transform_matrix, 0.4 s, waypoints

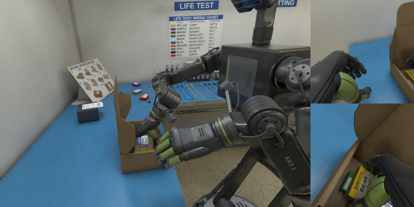R 506 22 944, 0 0 -100, 99 -11 0, 71, tips 15 5 125, 21 90 126, 4 91 125, -12 90 122, -27 87 109. L 472 231 1077, 22 -50 -84, -97 1 -26, 30, tips 15 -24 124, 21 -70 126, 4 -69 125, -13 -69 121, -27 -72 109. Base. Camera 604 586 1365, -24 -90 -38, -96 27 -4
right matrix: 0.106 0.994 0.004 0.506 0.994 -0.106 -0.002 0.022 -0.002 0.004 -1.000 0.944; gripper: 0.071; thumb: 0.015 0.005 0.125; index: 0.021 0.090 0.126; middle: 0.004 0.091 0.125; ring: -0.012 0.090 0.122; little: -0.027 0.087 0.109
left matrix: -0.138 -0.966 0.217 0.472 -0.864 0.010 -0.504 0.231 0.485 -0.257 -0.836 1.077; gripper: 0.030; thumb: 0.015 -0.024 0.124; index: 0.021 -0.070 0.126; middle: 0.004 -0.069 0.125; ring: -0.013 -0.069 0.121; little: -0.027 -0.072 0.109
base: 0.000 0.000 0.000

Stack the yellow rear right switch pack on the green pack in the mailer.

right matrix: 0.109 0.994 0.001 0.507 0.994 -0.109 -0.002 0.021 -0.002 0.001 -1.000 0.942; gripper: 0.070; thumb: 0.015 0.004 0.125; index: 0.021 0.091 0.125; middle: 0.004 0.092 0.125; ring: -0.013 0.091 0.122; little: -0.028 0.087 0.109
left matrix: -0.134 -0.969 0.207 0.472 -0.861 0.011 -0.508 0.231 0.490 -0.246 -0.836 1.077; index: 0.021 -0.068 0.125
